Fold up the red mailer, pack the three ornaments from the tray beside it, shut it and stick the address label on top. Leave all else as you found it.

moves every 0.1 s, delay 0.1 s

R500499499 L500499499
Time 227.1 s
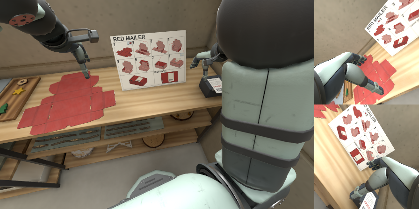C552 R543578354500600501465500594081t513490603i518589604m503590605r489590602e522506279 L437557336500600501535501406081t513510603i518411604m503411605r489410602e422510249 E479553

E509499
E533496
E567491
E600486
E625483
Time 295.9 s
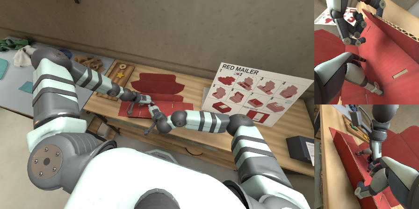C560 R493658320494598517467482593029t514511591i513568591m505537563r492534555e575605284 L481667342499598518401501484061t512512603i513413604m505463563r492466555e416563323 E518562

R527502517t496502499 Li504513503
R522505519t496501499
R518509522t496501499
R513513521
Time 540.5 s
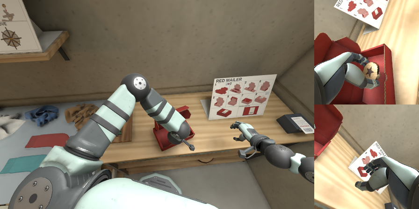C552 R593633306501597526505474596040t513513605i518566606m503566605r490566602e621577207 L531660319499600500457499410052t512494605i520430605m505430605r492464546e479564316 E514553

L517501509
L506500503t501488499m500506500
hold
hold
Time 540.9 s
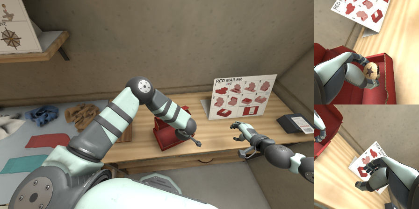C552 R593633306501597526505474596040t513513605i518566606m503566605r490566602e621576207 L538661322500600500457500410052t512494605i520430605m505429605r492464546e482566314 E514553

hold
L499499499
L498499499
hold
hold
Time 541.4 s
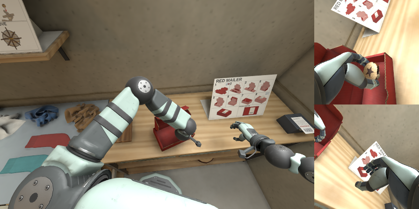C552 R593633306501597526505474596040t513513605i518566606m503566605r490566602e621576207 L538661322500600500457500410052t512494605i520430605m505429606r492464546e482566314 E514553

hold
L497509507
L495518513t502488500m500506499
L495524514
L496526512
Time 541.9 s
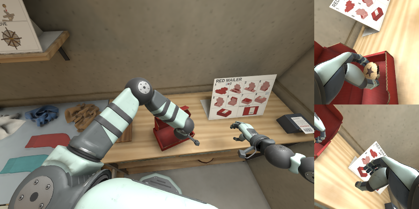C552 R593633306501597526505474596040t513513605i518566606m503566605r490566602e621576208 L537665325500600500457500410052t512494605i520430605m505429606r492464546e481568315 E514553

L497526507
L498523502
L499520499
L499516499500499499500
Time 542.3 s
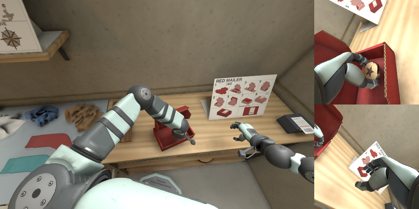C552 R593633306501597526505474596040t513513605i518566606m503566605r490566602e621576207 L536676328499600500457500410052t513494605i520430605m505430606r492464546e482576315 E514553

L498513499
L499509499
L499505499
hold
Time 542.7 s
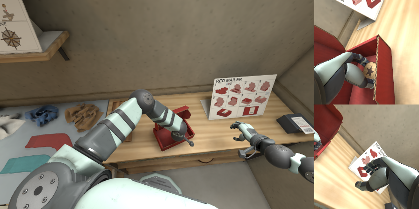C552 R593633306501597526505474596040t513513605i518566606m503566605r490566602e621576207 L536681329500600500458500409052t513494605i520430605m505430605r492464546e482580314 E514553

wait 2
Lt500494500i500503500m500502500
L499500499t500499500i500499500m500500501
Lt500501500m500499500
Li500499500m500499500
Lt500501500i500499500m500498500
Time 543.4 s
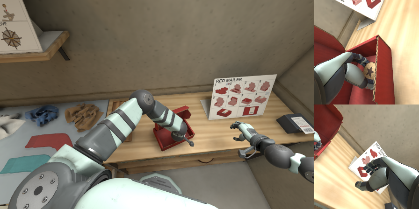C552 R593633306501597526505474596040t513513605i518566606m503566605r490566602e621576208 L536681329500600500458500409055t513496605i520429605m505430605r492464546e483580314 E514553

L498499499i500498500m500498500
L498492499t500504500i500493500m500493500
L499482499t500505500i500492500m501490500r500501504
L500471498i500495500m501493500e495482504
L500464495t499501500m501498500r500501504
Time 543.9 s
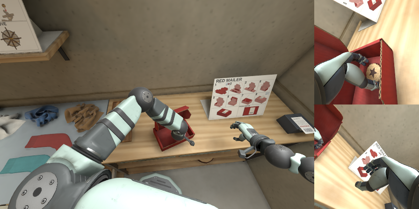C552 R593633306501597526505474596040t513513605i518566606m503566605r490566602e621576207 L536677328500600500458500409066t513501605i520422606m505422605r492464548e482578314 E514553

L498461485500501500500t499499500r500501505
L494464476m500501500
L479475473500503500500r500501504
L464488474500504501500
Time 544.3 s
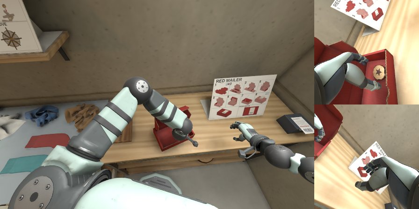C552 R593634306501597526505474596040t513513605i518566606m503566605r490566602e621576207 L535662321501600500457500410067t512500605i520422606m506421605r492466554e480567315 E514553

L455495476500505500500
L453497477500505500500
L453497477500505500500e481497507
L454497476500505501500e483500506
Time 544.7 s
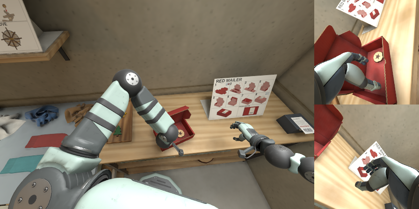C552 R593634306501597526505474596040t513513605i518566606m503566605r490566602e621576207 L517660312500600500450500413066t512500605i520422606m505421605r492466555e473562318 E514553

L455497476499505501500
L455497476500504501500
L460498480500504500500
L469498483
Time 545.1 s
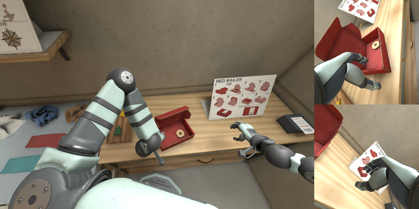C552 R593634306501597526505474596040t513513605i518566606m503566605r490566602e621576207 L498658302500600500444500417066t512500605i520422606m505421605r492466555e469562320 E514553

L481499490500502500500e509500497
hold
hold
hold
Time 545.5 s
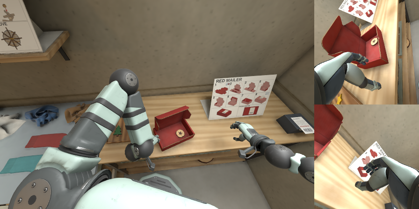C552 R593634306501597526505474596040t513513605i518566606m503566605r490566602e621576207 L492658299500600500442500419066t512500605i520422606m505421605r492466555e471562319 E514553

hold
Lt500501500i499498500m499505499
Lt500504500i497495500m499522493
Lt500508499i495492499m499534478
Lt500509498i494492498m500534467
